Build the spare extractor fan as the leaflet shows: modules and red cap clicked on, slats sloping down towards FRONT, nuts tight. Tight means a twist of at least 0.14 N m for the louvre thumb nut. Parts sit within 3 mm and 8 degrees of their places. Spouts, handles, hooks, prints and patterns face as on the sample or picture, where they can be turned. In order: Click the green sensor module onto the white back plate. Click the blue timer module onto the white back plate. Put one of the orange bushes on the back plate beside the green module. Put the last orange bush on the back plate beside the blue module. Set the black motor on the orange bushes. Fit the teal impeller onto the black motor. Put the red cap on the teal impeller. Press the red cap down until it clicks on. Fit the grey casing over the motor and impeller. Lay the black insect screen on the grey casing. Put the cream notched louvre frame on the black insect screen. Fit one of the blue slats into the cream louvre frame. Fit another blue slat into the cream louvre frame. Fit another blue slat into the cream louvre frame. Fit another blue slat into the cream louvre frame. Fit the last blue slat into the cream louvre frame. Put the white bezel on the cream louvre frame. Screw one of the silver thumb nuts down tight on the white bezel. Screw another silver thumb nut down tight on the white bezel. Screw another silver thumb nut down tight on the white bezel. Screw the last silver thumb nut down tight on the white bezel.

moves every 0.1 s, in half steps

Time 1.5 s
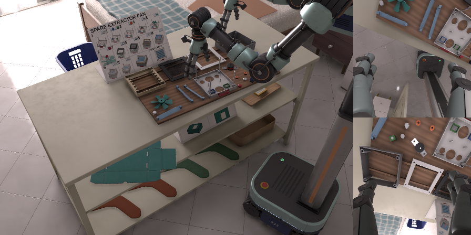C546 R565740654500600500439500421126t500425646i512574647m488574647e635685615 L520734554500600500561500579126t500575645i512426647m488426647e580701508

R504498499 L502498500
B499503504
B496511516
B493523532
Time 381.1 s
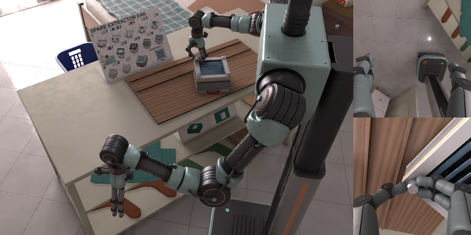C546 R521776625500600500580500440015t500483630i512515630m488515631e590703586 L452757409500600500520500598126t500575645i512426647m488426647e526724394

Rt500504497i500498498m500497498
R503498497500500500500t500504498i500498499m500497499
Rt500503499m500498499
R503496497500508500500t500503499i500499500m500498499
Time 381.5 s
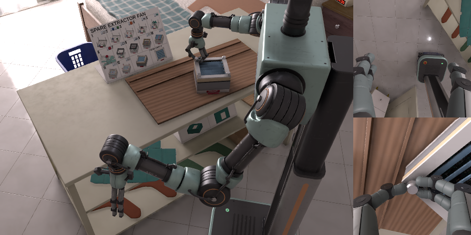C546 R521776625500600500580500440014t500483629i512514629m488515630e590704586 L452757409500600500520500598126t500575645i512426647m488426647e526724394

R503496497500544500500t500504498i500498500m500497499
R503496497500584500500
R503498497500604500500t500505498m500496499
R502498498500608500500i500498499m500496498
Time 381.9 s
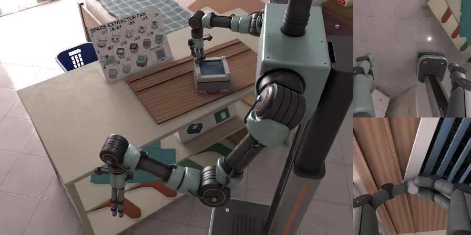C546 R521776625500600500531500405013t500484629i512513629m488515630e590703586 L452757409500600500520500598126t500575645i512426647m488426647e526724394

R502496498500606500500t500505498
R502496498500606500500t500506498i500497499m500494498
R502496498502610500500
R502496498502608500500
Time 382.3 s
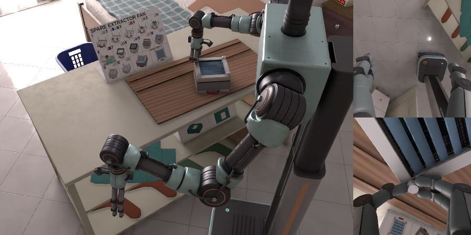C546 R522776624500600500463500407012t500485629i512513629m488515631e590704586 L452757409500600500520500598126t500575645i512426647m488426647e526724394

R500498498500606502500m500494497
R500498500500608502500
R500498500500608500500
R500498500500606500500
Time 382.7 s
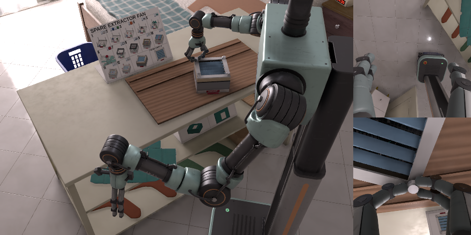C546 R522776624500600500405500470012t500485629i512513629m488515630e591703586 L452757409500600500520500598126t500575645i512426647m488426647e526724394

R500496500500610500500
R500496500500608500500
R502498500500608500500
R502496500500608500500
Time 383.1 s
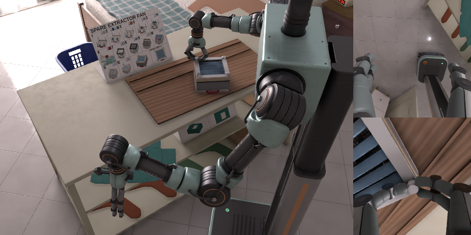C546 R521776624500600500408500539012t500485629i512513629m488515631e591704586 L452757409500600500520500598126t500575645i512426647m488426647e526724394

R502496500500608500500
R502498500500608500500
R502498500500608500500
R504496499500608500500
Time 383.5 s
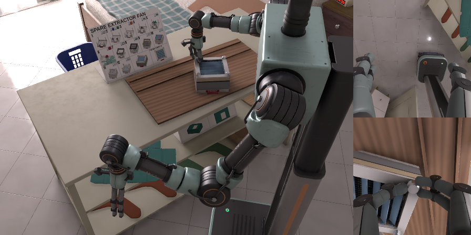C546 R521776625500600500473500596012t500485629i512513629m488515631e590704586 L452757409500600500520500598126t500575645i512426647m488426647e526724394

R503496497500606500500
R503498497500606500500
R503496497500606500500
R503496495500606500500
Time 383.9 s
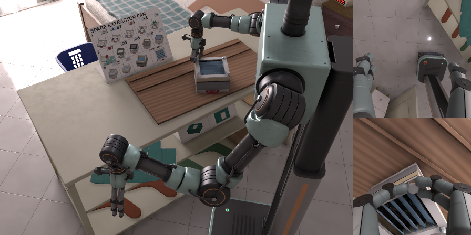C546 R521776625500600500541500591012t500485629i512513630m488515631e590704586 L452757409500600500520500598126t500575645i512426647m488426647e526724394

R503496495500606500500
R503496495500608500500t500504498m500495498
R503496497500608500500t500501499i500499499m500498499
R503496497500600502500t500499500i500501500m500501500
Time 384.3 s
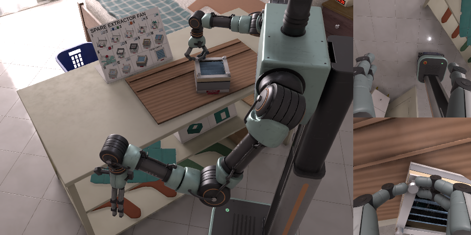C546 R521776625500600500597500526013t500484629i512513630m488515631e590704586 L452757409500600500520500598126t500575645i512426647m488426647e526724394

R502496498500562502500t500498500i500502500m500502500
Rt500497500i500504500m500504500
hold
R502498498500500500500i500503500m500502500
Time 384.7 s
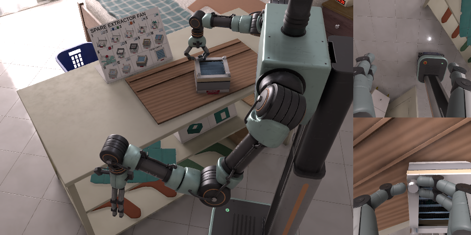C546 R521776625499600500600501507018t500482629i512516630m488518631e591703587 L452757409500600500520500598126t500575645i512426647m488426647e526724394

R502498498500494500500t500499500
R503496497500458500500
R505496497500420500500i500501501
R506496499502402500500
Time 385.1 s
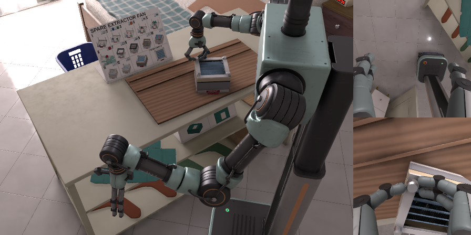C546 R522776624500600500590500544020t500481629i512518630m488519631e591703587 L452757409500600500520500598126t500575645i512426647m488426647e526724394

R504496499502398500500
R502496500500398500500
R502496498500400500500
R502498498500400500500
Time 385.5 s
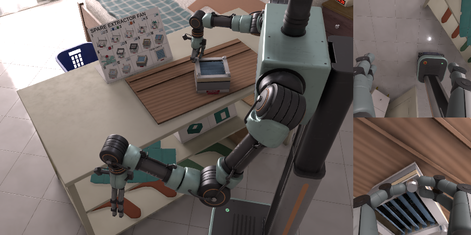C546 R522775625500600500535500594021t500481630i512518631m488519631e591703587 L452757409500600500520500598126t500575645i512426647m488426647e526724394

R502498500500400500500
R502498500500400502500
R504498499500398502500
R504498499500400500500
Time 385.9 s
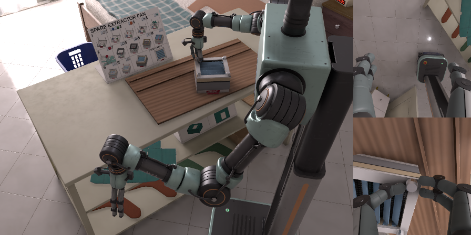C546 R522776625499600500462500593021t500481630i512518631m488519631e592703587 L452757409500600500520500598126t500575645i512426647m488426647e526724394

R502500498500406500500t500504500i500496500m500495500
R502500498500440500500t500505500i500495500
Rt500505500i500495500m500495500
R502498500500496500500t500499500i500495500m500495500
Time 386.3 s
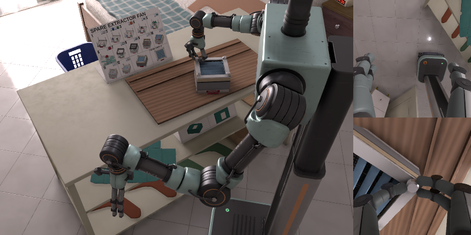C546 R522776625500600500432500574014t500483630i512515631m488514631e591703587 L452757409500600500520500598126t500575645i512426647m488426647e526724394

Rt500502498i500497499m500497499
Rt500510493i500492495m500493495
Rt500517489i500488492m500489492
Rt500518488i500486491m500488492
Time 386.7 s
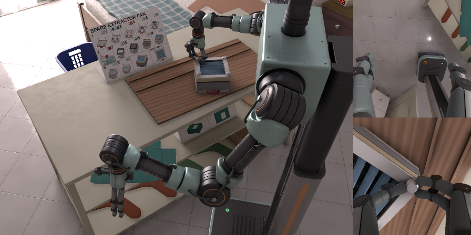C546 R522776625500600500432500573012t500484629i512514630m488511629e591703587 L452757409500600500520500598126t500575645i512426647m488426647e526724394

Rt500517490m500489494
Rt500513493i500488494m500492496
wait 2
R502496498500546500500m500492496
R502496498500594500500
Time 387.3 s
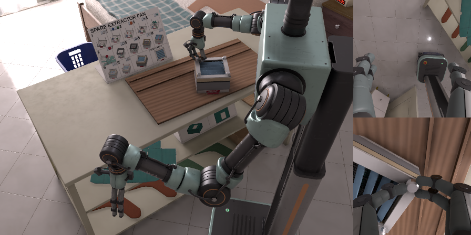C546 R522776625499600500451500587011t500484629i512514631m488511630e592703587 L452757409500600500520500598126t500575645i512426647m488426647e526724394

R502496498500610498500
R502496498500612498500t500514492i500487493m500491496
R501496496500614500500t500516490i500485491m500490494
R501496496500612500500t500517488i500484490m500488493
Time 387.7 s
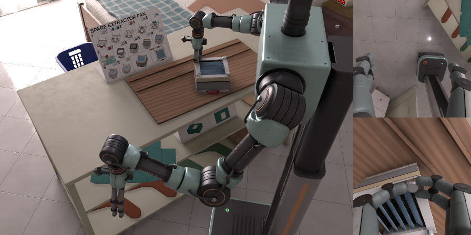C546 R522776624500600501521499598011t500485629i512514631m488511630e592703587 L452757409500600500520500598126t500575645i512426647m488426647e526724394

R501496496498612500500t500518488i500483489m500487493
R501496496498612500500
R501496496500612500500
R501496496500614500500t500515490i500485491m500490495
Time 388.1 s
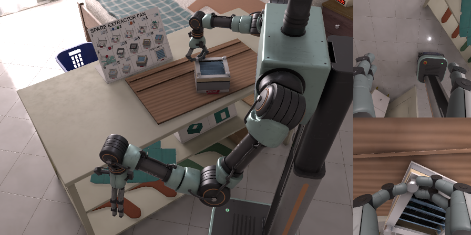C546 R522776624500600500586500550011t500485629i512514631m488511630e591703587 L452757409500600500520500598126t500575645i512426647m488426647e526724394

R501496496500612502500t500513492i500487492m500492496
R501496496498606502500
R501496496498568500500
R502496498500526500500t500515491i500485491m500491495
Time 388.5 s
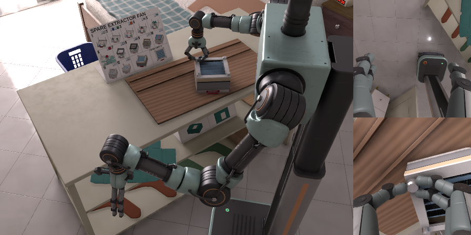C546 R522776624500600500599500484011t500485629i512514631m488511630e591703586 L452757409500600500520500598126t500575645i512426647m488426647e526724394

Rt500516489i500484490m500489494
Rt500518488i500482489m500488493
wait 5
R501494496500504502500
R501494496500508502500
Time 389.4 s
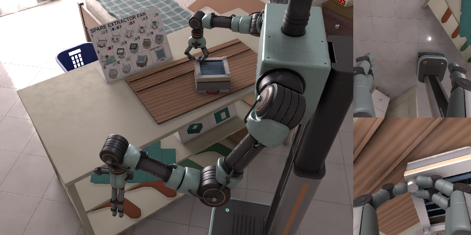C546 R522776624500600500598500482011t500485629i512514631m488511630e591703586 L452757409500600500520500598126t500575645i512426647m488426647e526724394

R502496498500510500500
R502496498500510500500
hold
hold
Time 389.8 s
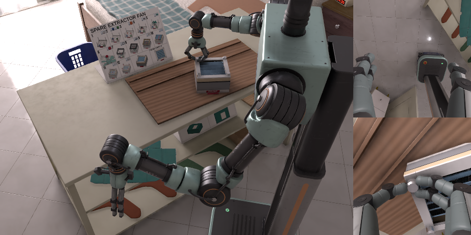C546 R522776624500600500597500476011t500485629i512514631m488511630e591704586 L452757409500600500520500598126t500575645i512426647m488426647e526724394

Rt500514491i500486491m500491495
Rt500505498i500495498m500497499
Rt500499500i500501500m500501500
Rt500498500i500502500m500502500
Rt500496500i500504500m500504500
Rt500496500i500504500m500504500
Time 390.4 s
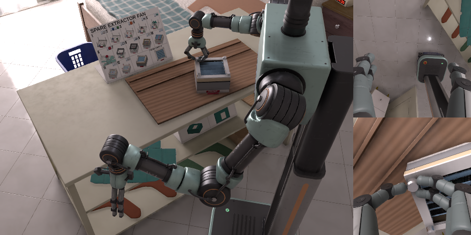C546 R522776624500600500597500476015t500482630i512516631m488513630e591704586 L452757409500600500520500598126t500575645i512426647m488426647e526724394

Ri500504500
Ri500501500m500504500
Rt500500499
Ri500499499
R502494498t500501500
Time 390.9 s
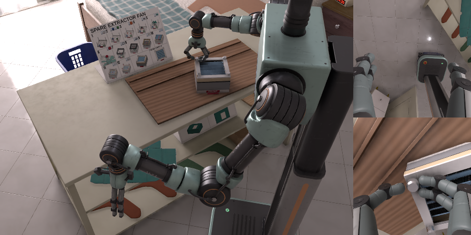C546 R522776624500600500597500476021t500480629i512519631m488518630e591704586 L452757409500600500520500598126t500575645i512426647m488426647e526724394

R503486497500496500500
R503472497500492500500t500496501i500504500m500505500
R502450498500486500500t500487500i500513500m500513500
R502430498500480500500t500483506i500520510m500521510
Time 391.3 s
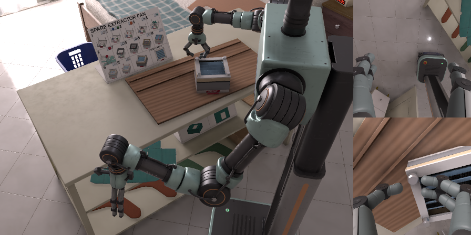C546 R522768624500600500599500484035t500473630i512525631m488525631e593700589 L452757409500600500520500598126t500575645i512426647m488426647e526724394

R503420497500476500500t500482511i500519512m500519512
R503424497500478500500t500488511m500512510
R502440498500482500500
R502464498498490500500
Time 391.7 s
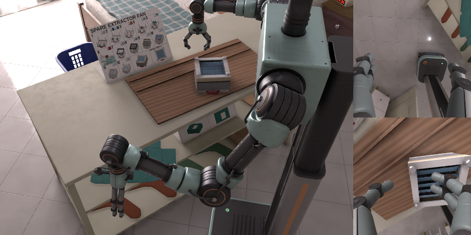C546 R522755624500600500600500498066t500458642i512541642m488541643e596690595 L452757409500600500520500598126t500575645i512426647m488426647e526724394

R502480498498494500500
hold
hold
hold
